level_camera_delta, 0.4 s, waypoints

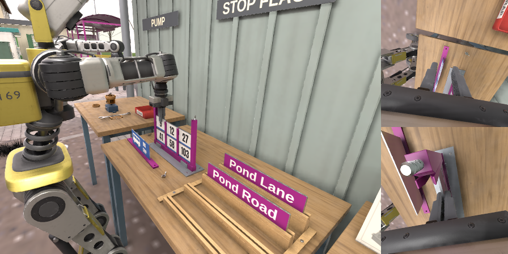R -139 324 977, 0 100 0, 80 0 60, 3. L -373 191 1088, 0 100 0, 80 0 60, 30. Base. Camera 493, 1 35 94, 100 -3 0

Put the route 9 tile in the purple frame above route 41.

R500506500500500500497 L500500500
